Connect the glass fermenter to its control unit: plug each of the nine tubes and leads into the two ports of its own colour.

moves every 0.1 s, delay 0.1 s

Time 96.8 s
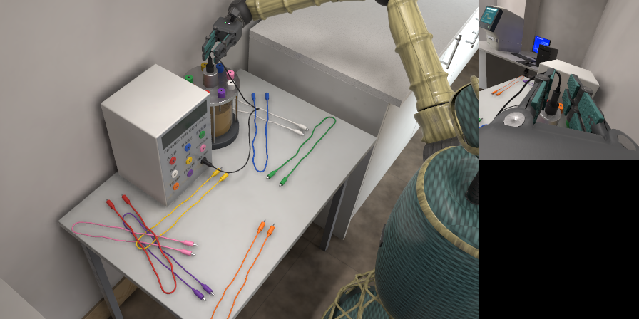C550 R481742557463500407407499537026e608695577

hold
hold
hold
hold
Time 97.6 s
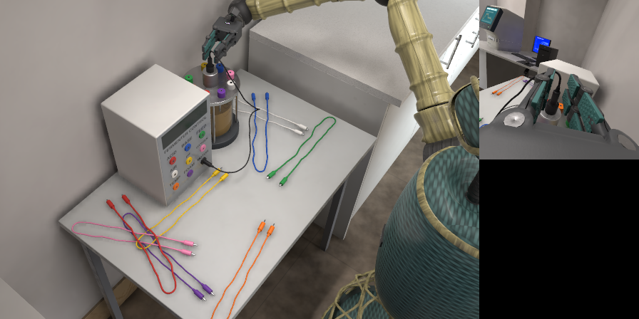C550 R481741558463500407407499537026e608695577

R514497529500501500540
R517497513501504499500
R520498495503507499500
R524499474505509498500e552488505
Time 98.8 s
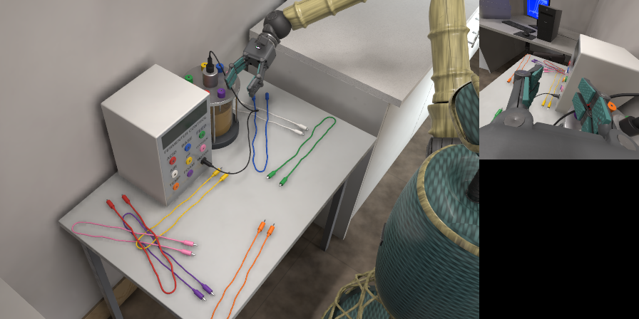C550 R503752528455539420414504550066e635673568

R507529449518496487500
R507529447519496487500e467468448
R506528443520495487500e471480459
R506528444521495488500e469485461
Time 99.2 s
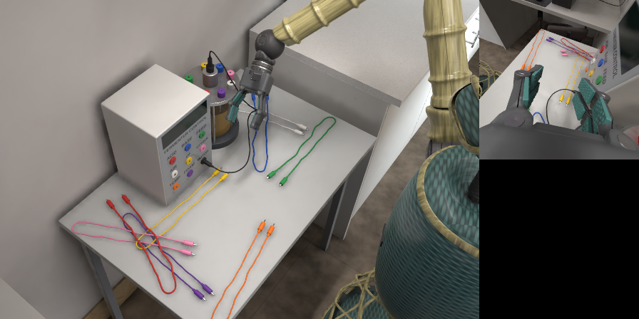C550 R506765505472567431412509546066e620656545

R506529446521495488500e465485456
R507529445521496489500e462486450
R508529444522496490500e462488443
R510528445522496492500e463489436
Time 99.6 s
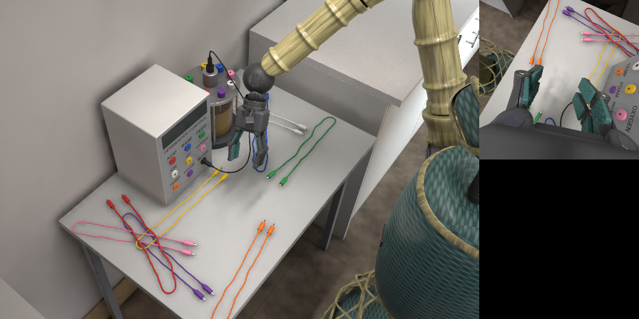C550 R508778481490589455410512543066e604650526

R512527446522497493500e466491431
R514526448523499495500e470494429
R515527452522500498500e474499430
R512531466515500500500e477504441
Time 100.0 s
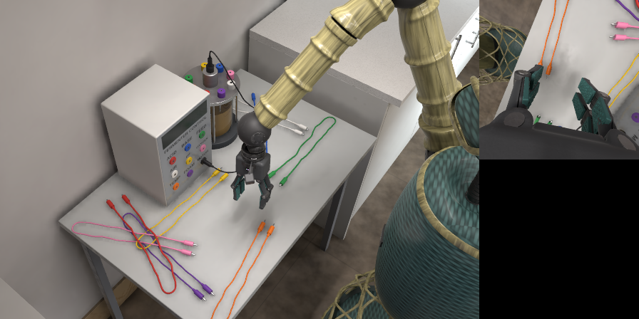C550 R513791457502599488409507542066e589646496

R508535481509500500500e477509453
R504530494
R501521499
R500512501
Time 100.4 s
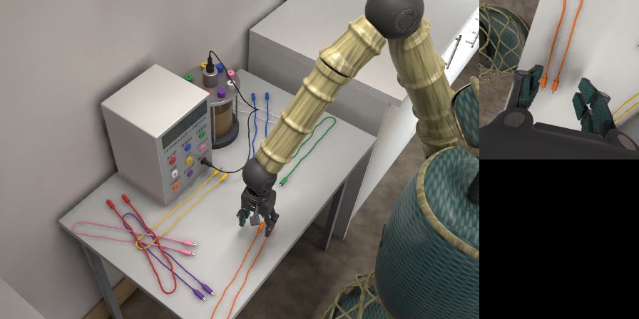C550 R516804447502600505409500542066e579649475

R500507501
hold
hold
hold
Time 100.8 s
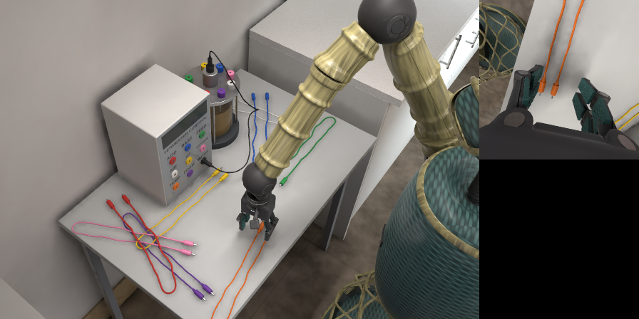C550 R516808447502600504409500542066e576651474

hold
R500500500
R500500501
hold
hold
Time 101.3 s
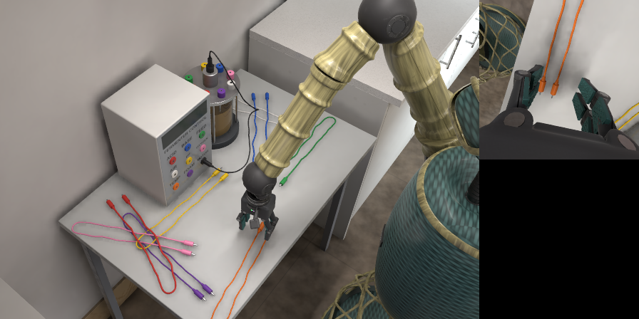C550 R516808448502600504409500542066e576651474

R501504501501500500460
R501508501501500500460
R501510501500500501460
R501510501500499501473
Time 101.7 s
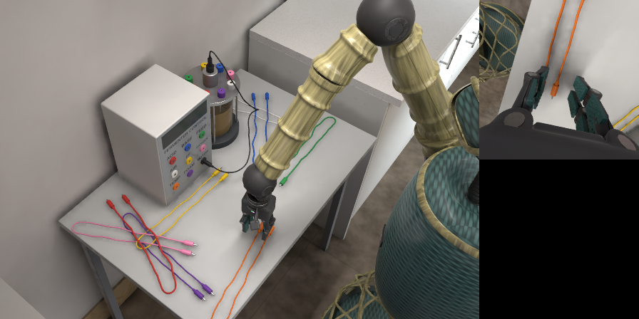C550 R517810448502600505409500542035e575651473

R501510501
R501511500
R500511500
R500509501
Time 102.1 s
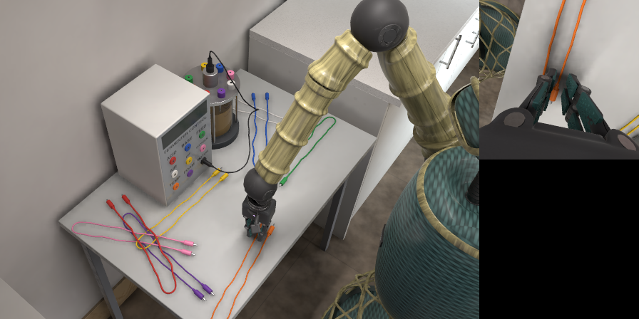C550 R517815448501600505409499542021e572653471

R501506501
R501504500
hold
R500502500500500500479
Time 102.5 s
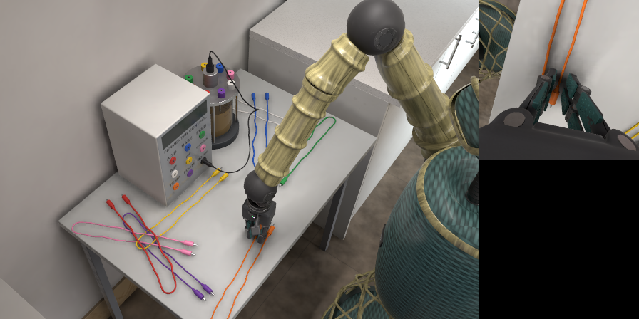C550 R517817449501600505409499542021e570655470

Re498501501
hold
hold
hold
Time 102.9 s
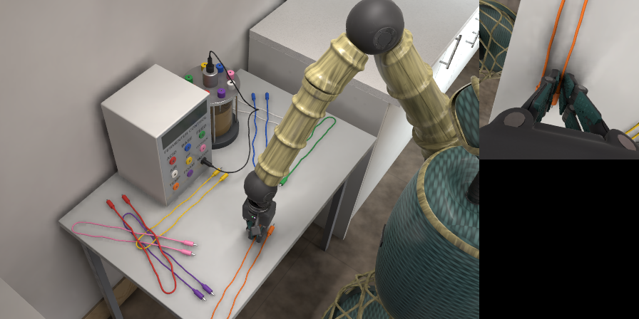C550 R517817449501600505409499542012e570655470

hold
R500489500
R501474500e519487512
R501457500500498500500e530481521
R500445501500496499500e537478527
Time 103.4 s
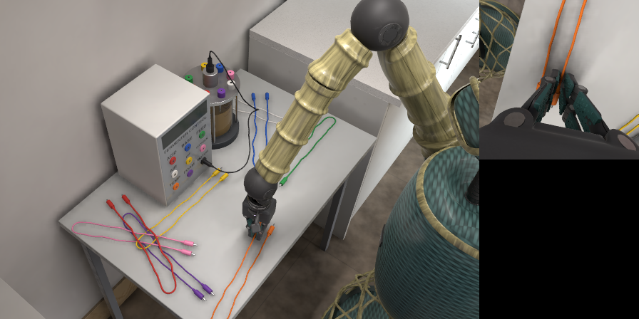C550 R517812449501600505409499542012e574652472

R500439503499492498500e540480534
R500437505499487498500e540483539
R500435507499484498500e537488541
R500435507499483498500e534492540
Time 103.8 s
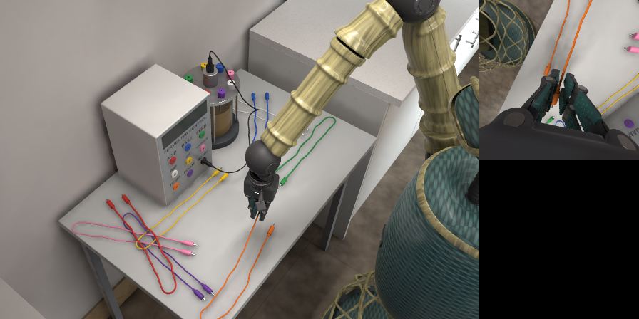C550 R517787450502600504405500530012e591643486

R499435507499482498500e531495538
R499436507500482498500e527498535
R498436508500482498500e524500533
R496437508499482499500e516507539
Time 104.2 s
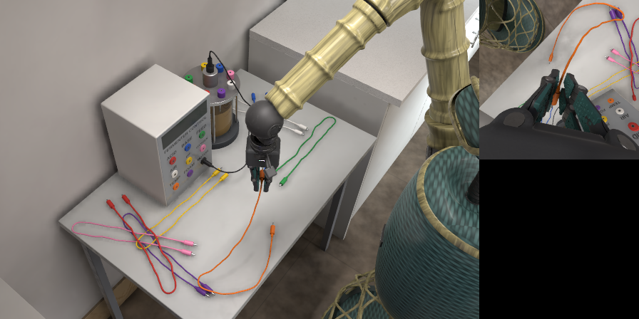C550 R517759453503600504400503505012e606640502

R490443508498484500500e505513542
R481454508498487501500e496512530
R467469506498490502500e484510513
R457484503499492502500e472510502
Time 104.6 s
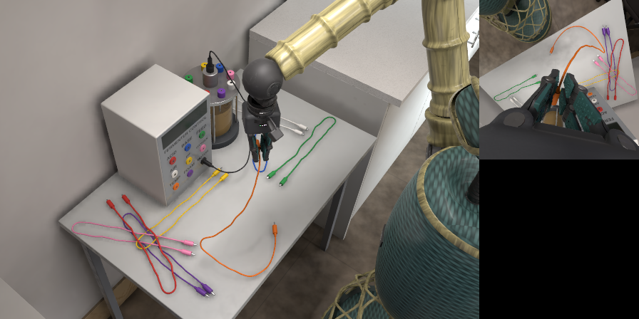C550 R513734457502600502402502481012e610644517

R453503502500493501500e463513497
R456521502500493501500e460515496
R466539502500490501500e463517500
R477552501501486501500e466519504
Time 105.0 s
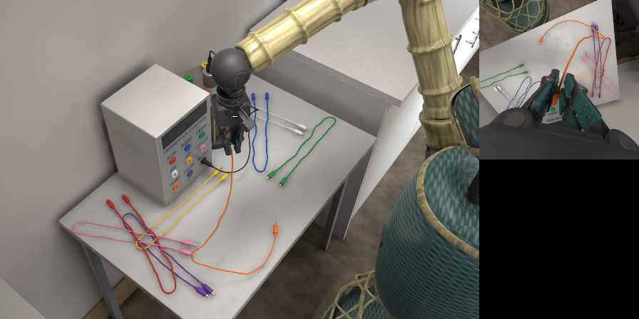C550 R495734458500600501405501470012e595650517

R486561501501484501500e469521507
R490565501501484501500
R493565501501483501500
R495565501501483502500
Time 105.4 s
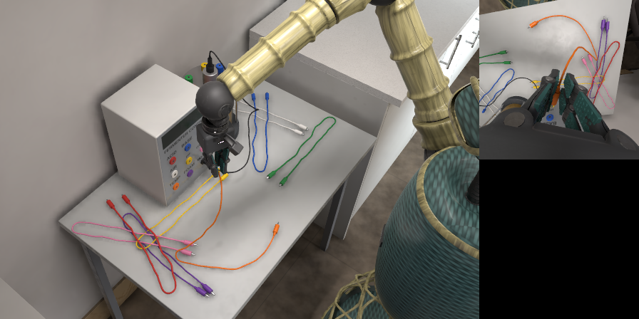C550 R487759459500600503414501450012e581658519

R494565503501483502500
R492563505501484501500e469526504
R488558507501485501500e469529507
R485550510500487501500e473528507
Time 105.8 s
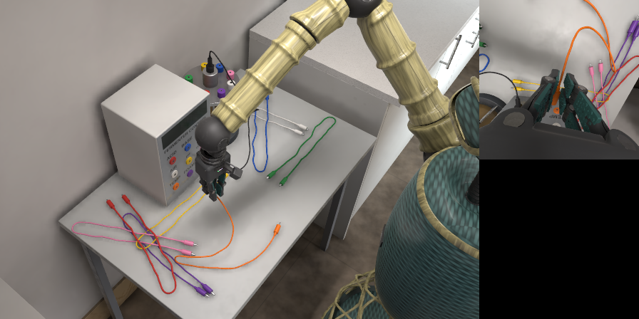C550 R484787460498600504429501430012e569668520

R479534515500491501500e479525507
R474518519500495501500e485520508
R478507516e491514507
R485502512
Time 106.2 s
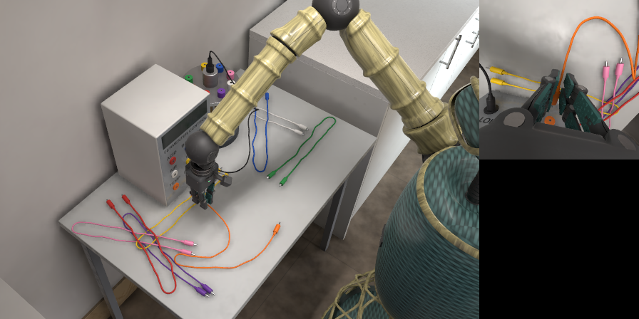C550 R475802467497600503440501420012e559679524

R491500507
R495499503
R497500501
hold
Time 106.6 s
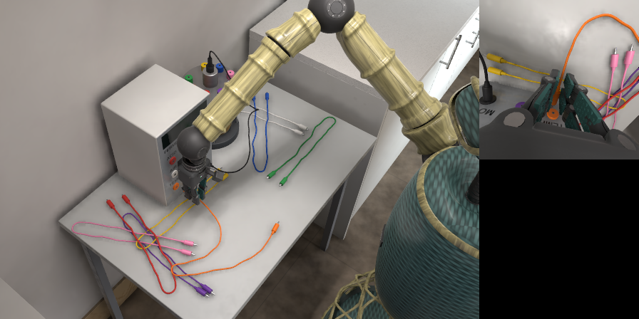C550 R470803470496600503440500420012e558681525

hold
hold
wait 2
R499499498500499500500
R497499498
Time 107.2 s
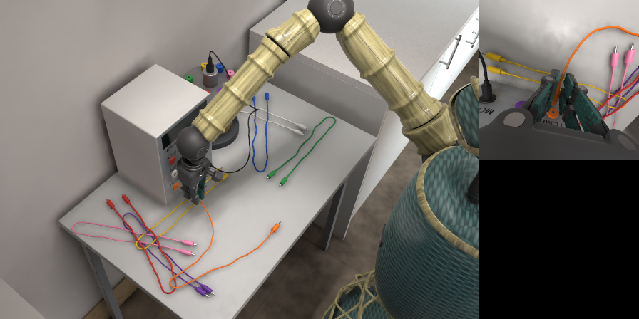C550 R470803470496600504440500420012e557682525

R496499498
R496499499
R497500501
R496500503
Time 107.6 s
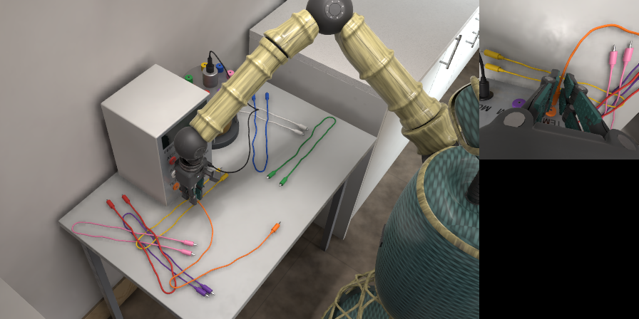C550 R468803470496600503441500419012e557682524

R496500503501500501500
R496500503502500502500
R496500502502500503500
R495499503502500504500
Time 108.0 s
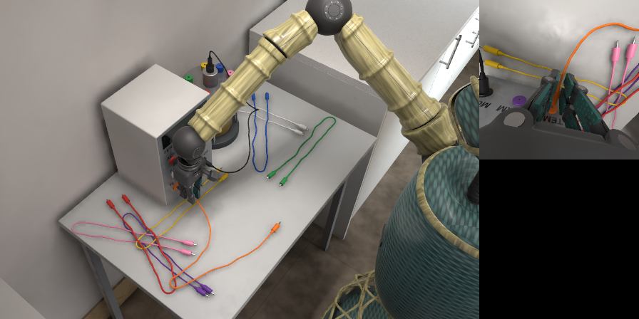C550 R467803471495600505441501419012e556682523

R495499504503500504500
R496498503503500503500e501497496
R495498504
R493498505
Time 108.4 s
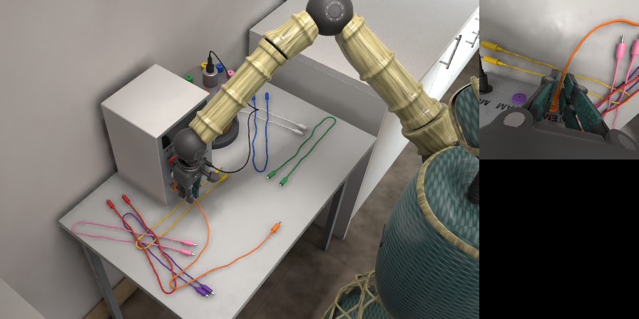C550 R466804472492599507441501419012e556681522

R493498505
R492498506
R492498506
R492499506
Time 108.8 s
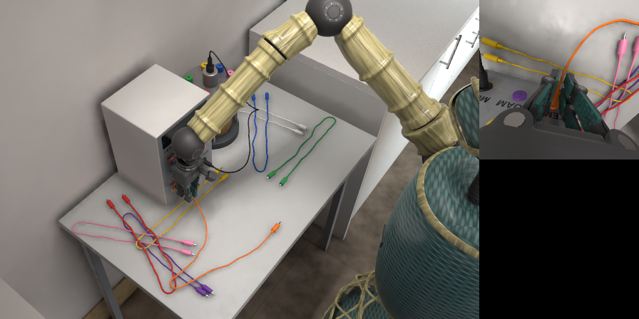C550 R464803473492599507441501419012e556682522

R492499506
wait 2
R495499503
R499499501
R500499500
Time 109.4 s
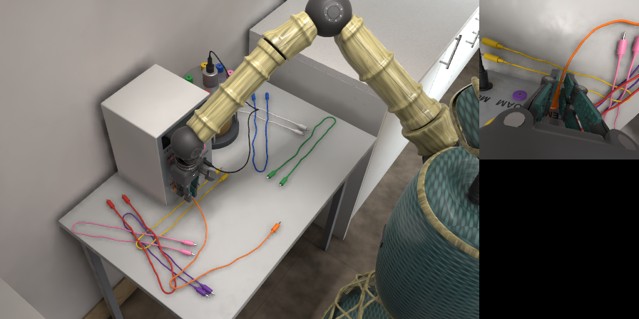C550 R464803473493599507441501419012e555682523

R502499499501500502514
hold
hold
hold
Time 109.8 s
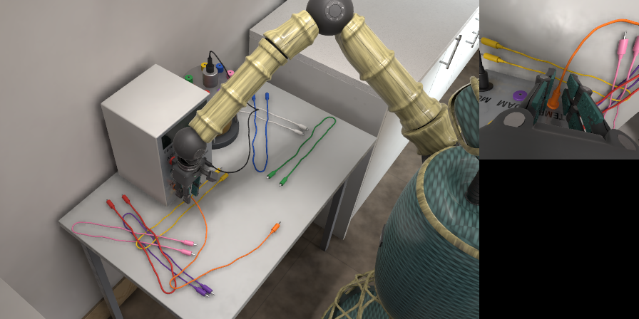C550 R465803473490599508441500419027e556681522

hold
hold
hold
R503490497
R508478494e511489501
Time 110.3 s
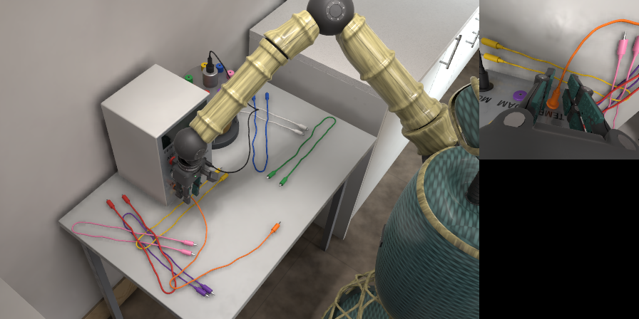C550 R465803472490599508441501419027e556680521

R514468491500503500500e517482501
R520465489500507500540e521477496
R528472486500515500500e522472487
R536483483499524499500e522470479
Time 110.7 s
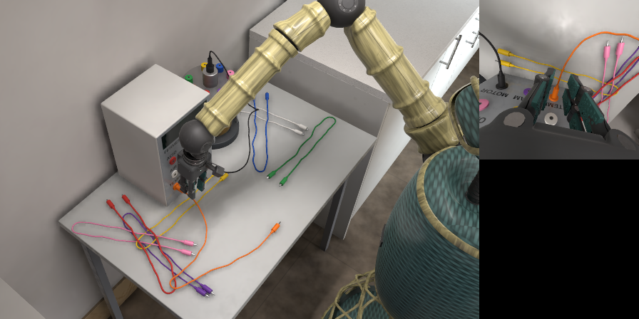C550 R471791469490599509437500423027e563673521

R541491482499531499500e521470473
R543496481499534499500e521472470
R544500482499535499500e521474468
R543503482498536499500e520475466
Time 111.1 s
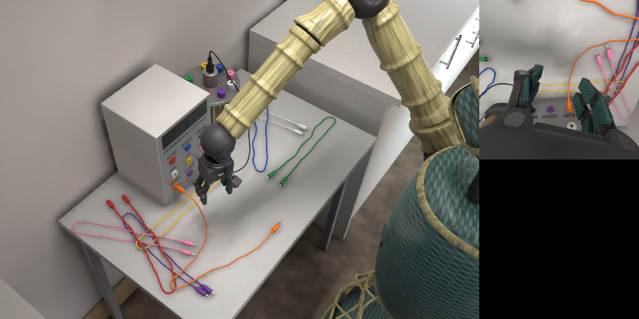C550 R488786461494599511410499456067e573660509

R543504482498536499500e520477466
R543505483499536499500e521479465
R543509483499535499500e520482464
R542512484498534500500e518485464
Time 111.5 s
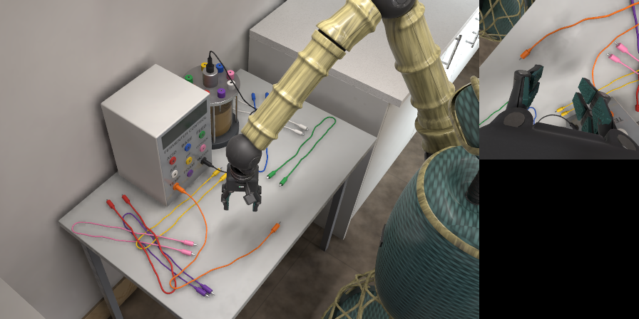C550 R507788454500599510400499509067e582649494

R537516486498531500500e513489467
R530520489499525500500e505495471
R519529494499516500500e492504477
R510534498499508499500e481510483
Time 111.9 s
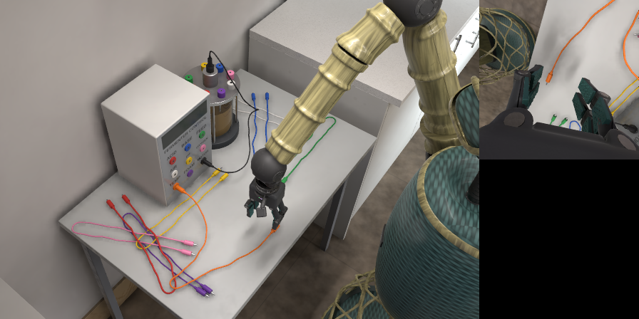C550 R523795447503600508415498553067e588644478

R504529500e480510489
R501518501500500500500e486507494
R501510501e492504497
R501506501e496503499
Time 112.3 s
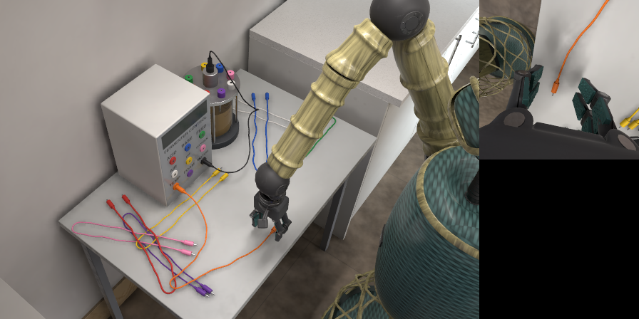C550 R525807447504600507419499559067e581648472

hold
hold
hold
R500503500500500500460
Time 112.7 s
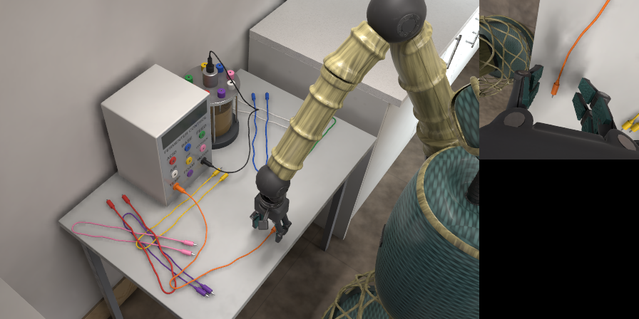C550 R526809447504600507419499559067e580649472

R500507500500500500460
R501508500500500500460
R501508500500500500472
R501510500
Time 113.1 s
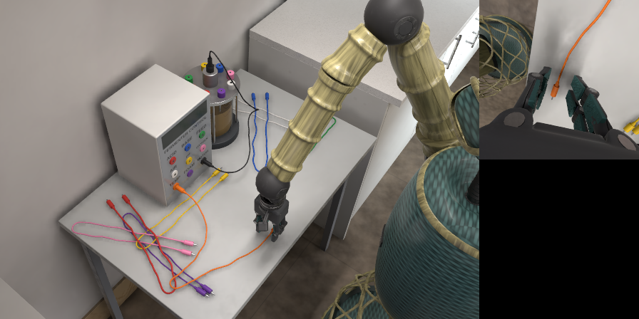C550 R526811447504600507419499559027e578650471

R501511500
R501511500
R501509501
R500506501
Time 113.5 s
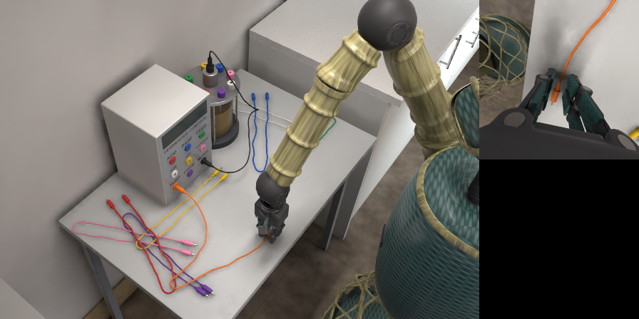C550 R526815447504600507419499559025e575652469

R500504500
hold
hold
R500501500500500500475
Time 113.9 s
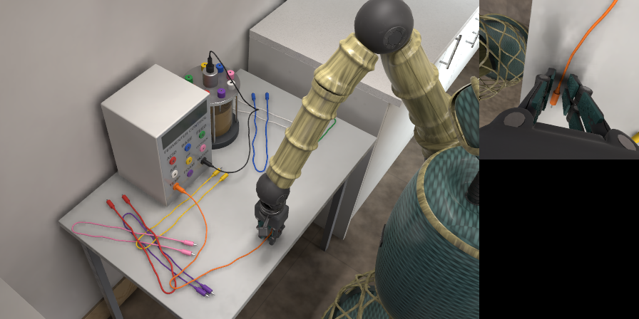C550 R526817448504600506419499559025e573653468

hold
hold
hold
hold
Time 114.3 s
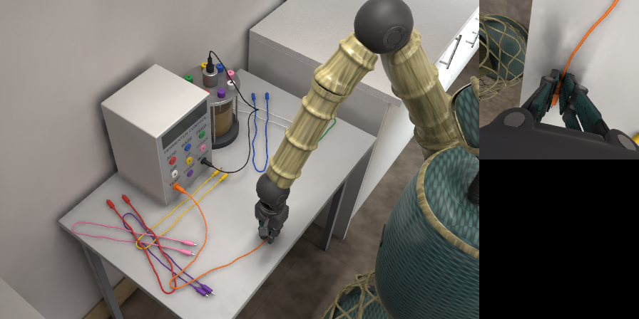C550 R526817448504600506419499559013e573653468

hold
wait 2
R500488500e508494507
R500475500500499500500e519487515
R498462505499494501500e527483530
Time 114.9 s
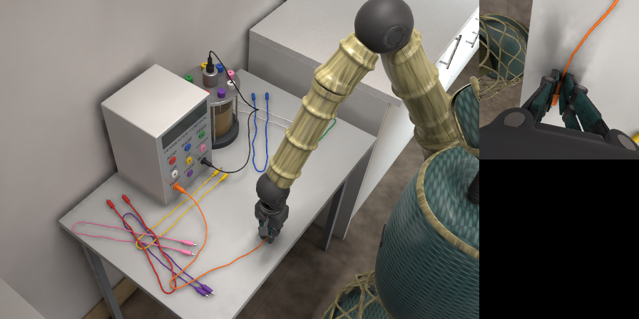C550 R526816448504600507419499559013e575652469

R494456513497487501500e532484545
R490457523494478502500e532487555
R487462530492470502500e530493560
R485465533491467501500e525500562
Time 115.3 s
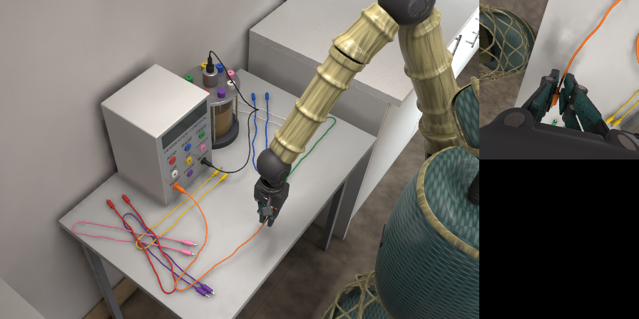C550 R524798453501600502409500542013e588645487

R485468534491466500500e520506560
R485470534491465499500e514513563
R486472533491465498500e508524570
R486473534491465497500e503532571
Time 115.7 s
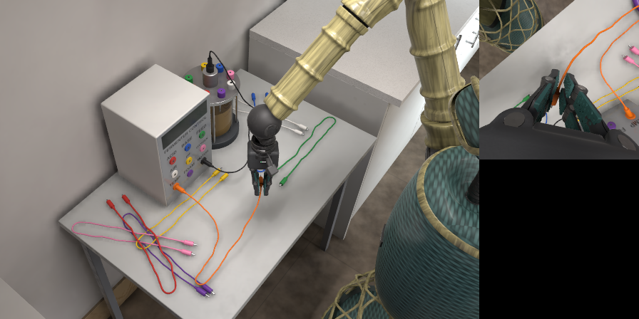C550 R518783468503599488400502491013e598647514

R486473534491465496500e498536563
R486472534493464494500e492535549
R486472533494463493500e487526528
R486472533495463492500
